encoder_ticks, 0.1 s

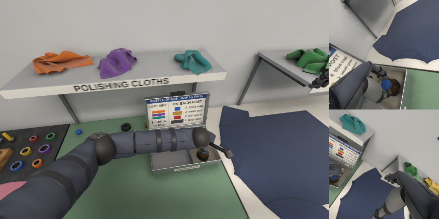R joints 28 89 9 114 89 -90 23, 428 -436 448, 0 0 -100, 100 0 0, 96, tips 15 -12 123, 21 106 124, 4 106 125, -13 107 122, -28 104 102. L joints 62 -3 -89 79 33 -62 54, 497 -190 88, 0 0 -100, -81 59 0, 26, tips 15 -25 124, 24 -64 126, 6 -68 126, -10 -40 63, -21 -39 57. Torso joints 762. Head 0 43. Camera 133 -1 679, 73 0 -68, 0 -100 0
2362,3061,2147,3340,3059,1028,2315,96,15,-12,123,21,106,124,4,106,125,-13,107,122,-28,104,102,2758,2015,1031,2943,2424,1340,2667,26,15,-25,124,24,-64,126,6,-68,126,-10,-40,63,-21,-39,57,762,2048,2537

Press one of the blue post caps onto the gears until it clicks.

2361,3064,2145,3340,3060,1031,2315,96,15,-12,123,21,106,124,4,106,125,-13,107,122,-28,104,102,2760,2016,1033,2946,2426,1336,2666,20,15,-29,125,23,-60,125,6,-66,125,-10,-40,63,-21,-39,57,762,2048,2537
